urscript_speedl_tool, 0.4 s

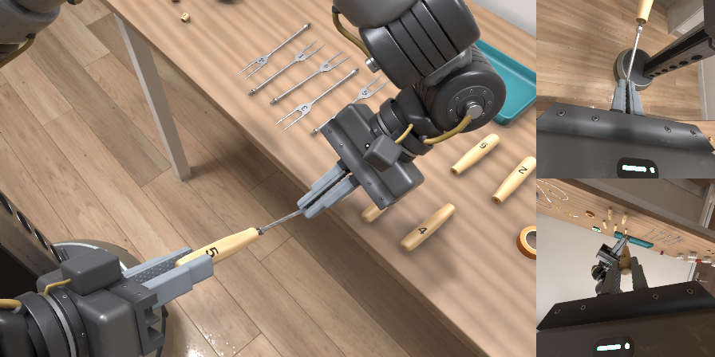R -97 438 188, 65 47 59, -76 45 47, 19. L 24 520 297, -68 69 -24, -54 -26 80, 3. Camera 664, -5 84 54, 100 5 0

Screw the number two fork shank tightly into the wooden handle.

speedl(in_tool([0.001, 0.001, -0.001, 0.00, 0.00, 2.07]), a=5) # right
rq_move(255) # right
speedl(in_tool([0.000, 0.002, 0.000, 0.65, 0.01, 0.16]), a=5) # left
rq_move(254) # left
